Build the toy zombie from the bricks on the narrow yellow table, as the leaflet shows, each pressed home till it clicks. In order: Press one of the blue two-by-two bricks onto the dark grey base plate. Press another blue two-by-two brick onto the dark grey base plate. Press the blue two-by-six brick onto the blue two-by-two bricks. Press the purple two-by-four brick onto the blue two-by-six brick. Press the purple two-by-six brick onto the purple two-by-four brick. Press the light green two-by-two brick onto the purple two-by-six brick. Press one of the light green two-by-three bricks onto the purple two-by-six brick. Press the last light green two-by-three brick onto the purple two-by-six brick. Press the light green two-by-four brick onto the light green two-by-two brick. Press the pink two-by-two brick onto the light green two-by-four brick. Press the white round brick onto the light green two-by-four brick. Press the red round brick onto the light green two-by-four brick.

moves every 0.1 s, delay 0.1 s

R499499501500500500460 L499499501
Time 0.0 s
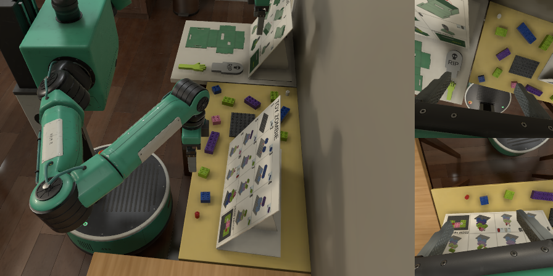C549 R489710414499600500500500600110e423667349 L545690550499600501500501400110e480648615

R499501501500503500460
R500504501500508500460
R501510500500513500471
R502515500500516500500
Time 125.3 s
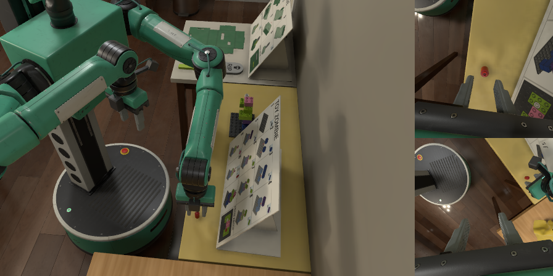C549 R448689425500600501580501440051e386642355 L491760395500600500599500490035e501684486

L499514501
L499511501
L500506501
hold
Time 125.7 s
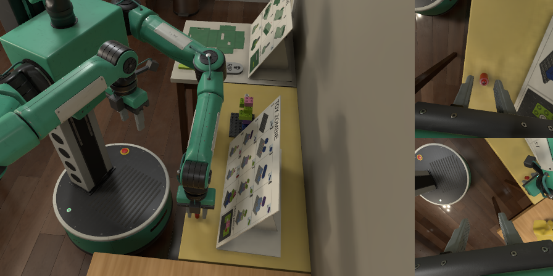C549 R448689424500600501580501440051e386642355 L491765396500600500599500490035e501687486

hold
hold
L499499502500500500464
hold
hold
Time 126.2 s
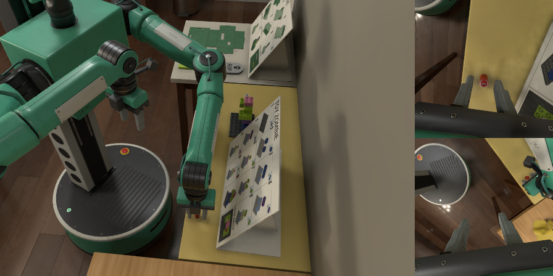C549 R448689425500600501580501440051e386642355 L491766396500600500599500489035e501688486

hold
L500497501
L501492503
L503486507
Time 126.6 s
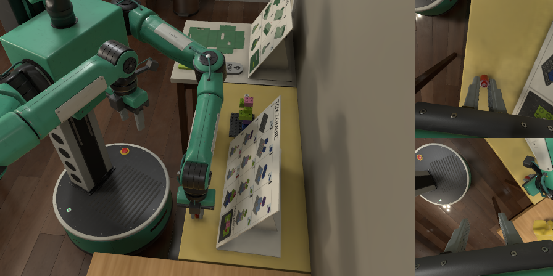C549 R448689425500600501580501440051e386642355 L491766396500600500599500489014e501688486

L507480517
L511476527
L516475536
L518478541
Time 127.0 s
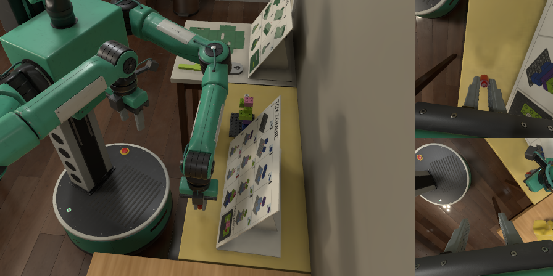C549 R448689425500600501580501440051e386642355 L494759402500600500599500490014e506683492

L519480544
L519482546e521483541
L520482547e519484543
L521483546
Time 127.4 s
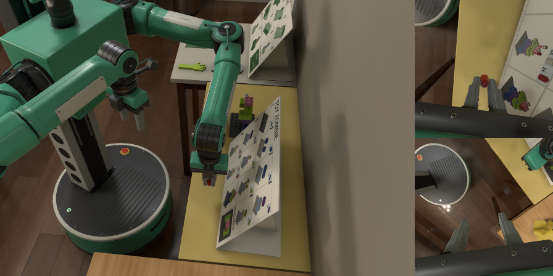C549 R448689425500600501580501440051e386642355 L502750420500600499599500490014e516675510

L521484546
L520484546
L520484547
L520484546
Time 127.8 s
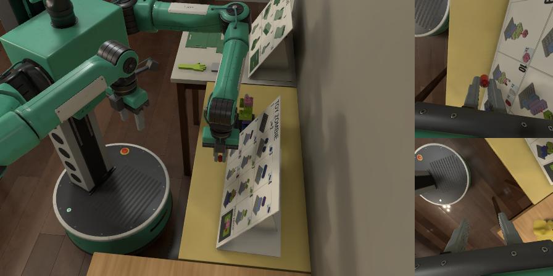C549 R448689425500600501580501440051e386642355 L510744439500600499599500490014e523670529

L520483546
L520484546
L520484546e500492545
L520484545e497490543
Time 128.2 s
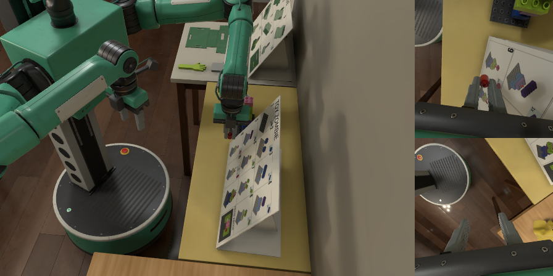C549 R448689425500600501580501440051e386642355 L519737458500600499599500490014e525667550

L520484545e496494543
L520484545e494497542
L519486542
L516489538501500499500
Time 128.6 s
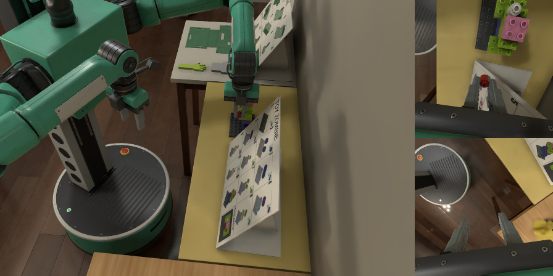C549 R448689425500600501580501440051e386642355 L528730476500600499599500490014e523664569

L512492528
L507496518
L503500509500500500500
L501502503
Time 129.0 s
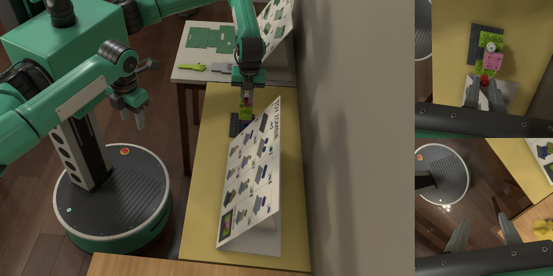C549 R448689425500600501580501440051e386642355 L533728489500600500599500490014e520664580

L500502501
L499501500
hold
hold
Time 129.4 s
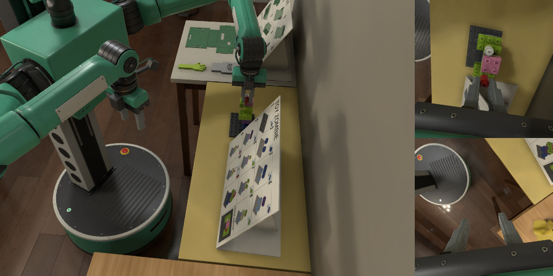C549 R448689425500600501580501440051e386642355 L534729490500600500599500489014e520665581

hold
hold
hold
L499499499
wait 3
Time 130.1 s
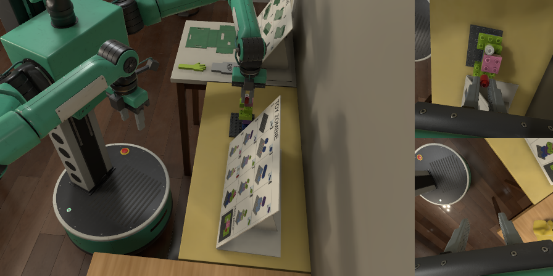C549 R448689425500600501580501440051e386642355 L533729489500600500599500489014e520665581

L499502500
L499505499
L499508499
L499510500
L499509501
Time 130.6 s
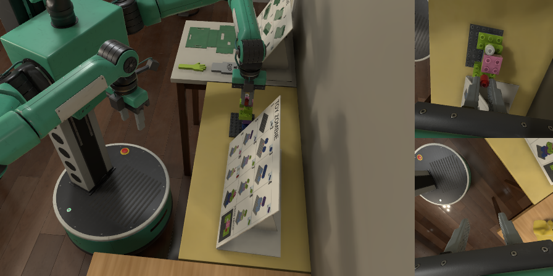C549 R448689425500600501580501440051e386642355 L533731489500600500599500489014e521666580

L500507502
L500505501
L499504501
L499502500
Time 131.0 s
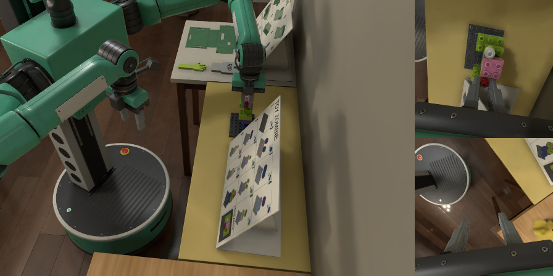C549 R448689425500600501580501440051e386642355 L534734489500600500599500489014e521668581

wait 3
L499500501
hold
hold
L498500501
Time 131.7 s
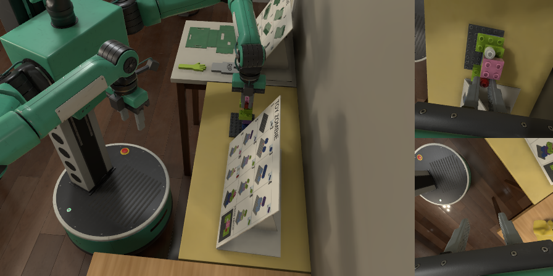C549 R448689425500600501580501440051e386642355 L534735489500600500599500489014e521668581

L498501501
hold
hold
L499503500
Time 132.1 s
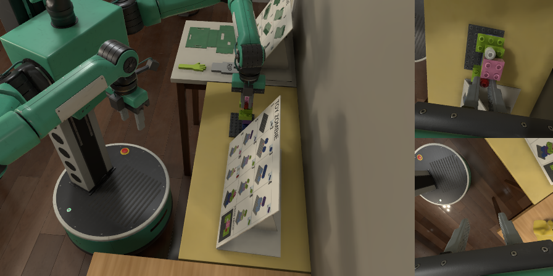C549 R448689425500600501580501440051e386642355 L533735489500600500599500489014e521668581

L499505500
L499505500
L499504501
hold
hold
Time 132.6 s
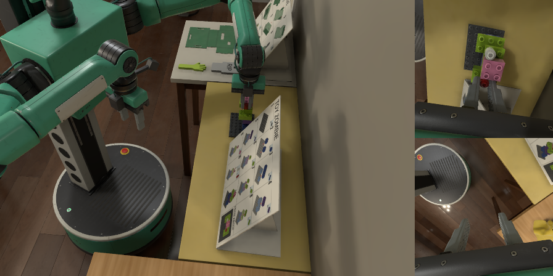C549 R448689425500600501580501440051e386642355 L533736489500600500599500489014e521668581

L499501501
L499499501
L499498500
hold
L499498500
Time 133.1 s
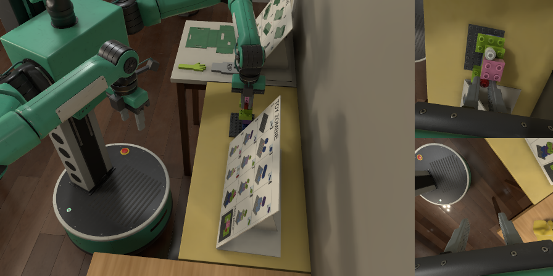C549 R448689425500600501580501440051e386642355 L533736489500600500599500489014e521668581

hold
L499498501500500500518
hold
L499499500
hold
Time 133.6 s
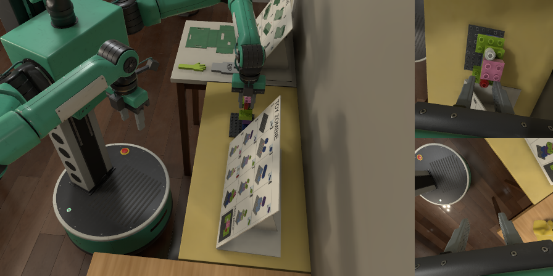C549 R448689425500600501580501440051e386642355 L533735490500600500599500489032e521668581

L499498500
L499489500
L498480501e499489498
L493477504
L487478507
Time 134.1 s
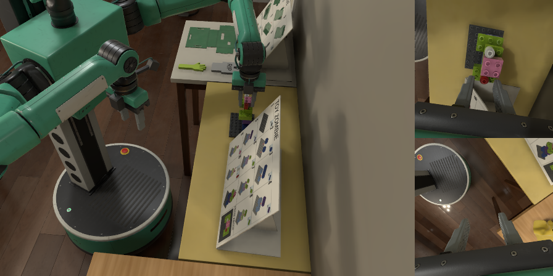C549 R448689425500600501580501440051e386642355 L533732489500600500599500489032e521666581

L477478513
L470476517
L469478518
L472482516
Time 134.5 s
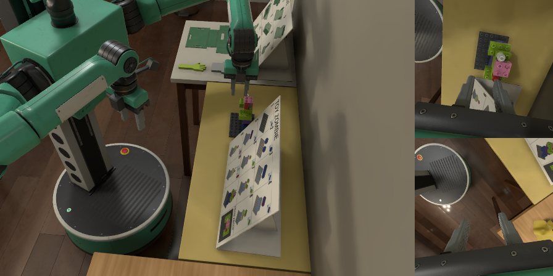C549 R448689425500600501580501440051e386642355 L525722494500600500599500490032e518663587

L480488511
L487493507
L494496503
L497498501
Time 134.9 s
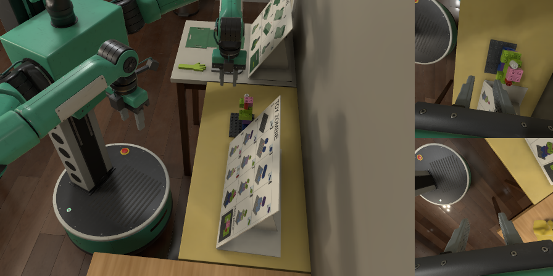C549 R448689425500600501580501440051e386642355 L517717499500600500599500490032e516661592

hold
hold
hold
hold
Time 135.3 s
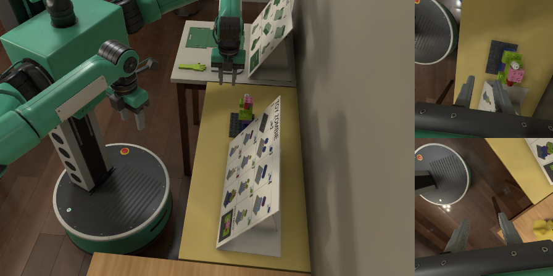C549 R448689425500600501580501440051e386642355 L516717499500600500599500490032e516661592

hold
hold
hold
hold
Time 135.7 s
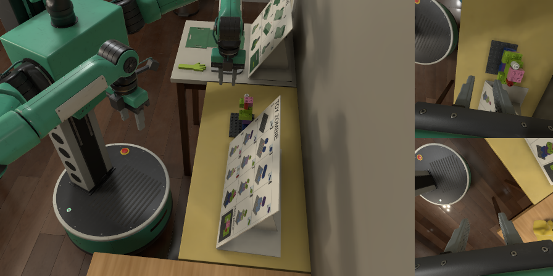C549 R448689425500600501580501440051e386642355 L516717499500600500599500490032e516661592

done
